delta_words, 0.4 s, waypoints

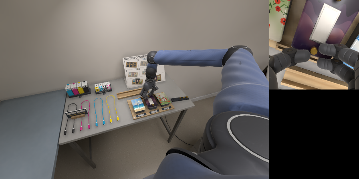R 113 718 676, -1 100 0, -81 -1 -59, 13, tips 0 -18 159, 15 17 160, -15 16 160. Base. Head -32 43. Camera 1639, 0 69 73, 100 0 0

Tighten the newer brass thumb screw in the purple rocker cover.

R left 3 near 5 ccw 45 close 1t500500500i500500500m500500500 B500500500
